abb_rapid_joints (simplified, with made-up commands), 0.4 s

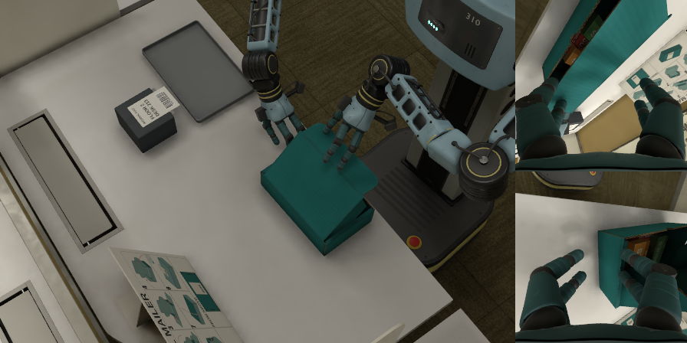R joints 52 62 -80 103 94 -51 -57, 426 -177 814, 3 51 -86, 5 86 51, 48, tips 18 -31 131, 19 34 130, -19 34 131, -19 -31 131. L joints 79 13 -98 118 39 -94 -36, 413 -39 941, 61 -4 -79, 63 63 45, 109, tips 18 60 131, 19 -65 129, -19 -61 131, -19 60 131. Torso joints 711. Base. Camera 1069 490 2316, -31 -38 -87, -76 65 -2
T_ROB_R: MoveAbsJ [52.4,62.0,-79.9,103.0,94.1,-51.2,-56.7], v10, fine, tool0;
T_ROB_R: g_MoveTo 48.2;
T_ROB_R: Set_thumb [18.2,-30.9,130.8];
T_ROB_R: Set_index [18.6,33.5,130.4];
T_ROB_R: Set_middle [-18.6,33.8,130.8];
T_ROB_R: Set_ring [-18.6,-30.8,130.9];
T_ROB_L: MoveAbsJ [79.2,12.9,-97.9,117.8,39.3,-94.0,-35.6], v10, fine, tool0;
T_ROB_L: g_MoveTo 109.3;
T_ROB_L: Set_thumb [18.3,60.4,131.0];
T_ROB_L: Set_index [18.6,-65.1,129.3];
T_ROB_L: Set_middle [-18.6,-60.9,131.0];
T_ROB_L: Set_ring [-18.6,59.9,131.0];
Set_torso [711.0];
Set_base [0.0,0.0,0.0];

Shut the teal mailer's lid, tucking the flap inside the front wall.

T_ROB_R: MoveAbsJ [52.5,61.1,-80.6,102.6,92.4,-51.5,-55.4], v10, fine, tool0;
T_ROB_R: g_MoveTo 33.1;
T_ROB_R: Set_thumb [18.2,-31.0,130.8];
T_ROB_R: Set_index [18.6,29.0,131.4];
T_ROB_R: Set_middle [-18.6,28.1,130.8];
T_ROB_R: Set_ring [-18.6,-31.6,130.7];
T_ROB_L: MoveAbsJ [78.7,11.3,-104.6,116.1,30.9,-92.2,-30.6], v80, fine, tool0;
T_ROB_L: g_MoveTo 90.7;
T_ROB_L: Set_thumb [18.4,60.0,131.2];
T_ROB_L: Set_index [18.6,-55.3,132.5];
T_ROB_L: Set_middle [-18.6,-58.5,132.2];
T_ROB_L: Set_ring [-18.6,59.9,131.5];
Set_base [0.1,0.0,0.0];
